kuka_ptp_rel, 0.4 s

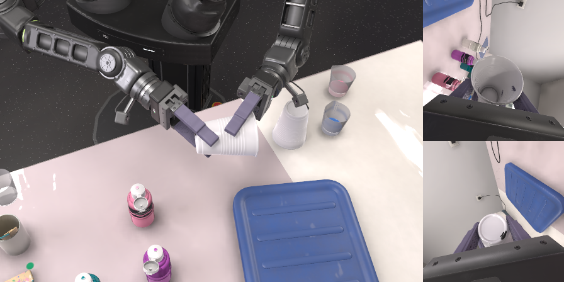R joints 9 91 75 93 46 -23 142, 519 369 1004, 33 92 -21, -24 -14 -96, 62. L joints -48 -19 -96 136 98 47 113, 490 403 1007, 97 -20 -14, 16 9 98, 76. Torso joints 508. Camera 1019 535 1753, -55 -18 -81, -36 93 4

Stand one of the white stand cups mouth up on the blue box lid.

R: PTP_REL {A1 -0.09, A2 -0.20, A3 -0.12, A4 -0.15, A5 0.46, A6 0.22, A7 -0.09}
R: GRIP(59.4)
L: PTP_REL {A1 0.47, A2 0.33, A3 0.50, A4 0.05, A5 0.13, A6 0.07, A7 0.25}
L: GRIP(73.4)
